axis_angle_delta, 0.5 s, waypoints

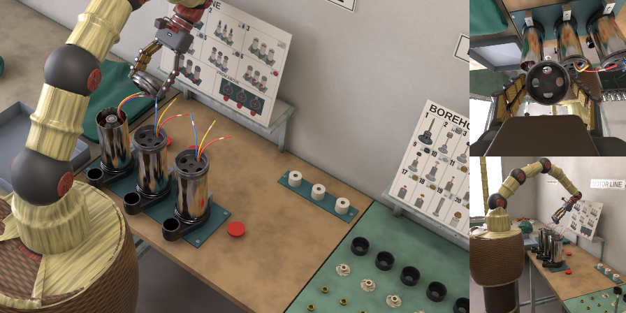R 540 171 336, -70 6 -71, -10 -100 1, 96. Base. Camera -482 -851 1594, 56 39 -73, 60 -80 4

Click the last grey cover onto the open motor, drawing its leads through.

position: -2.0 -1.3 -0.2; rotation: -0.01 0.00 -1.00 17.7; gripper: 8.4
base: 0.0 0.1 0.0
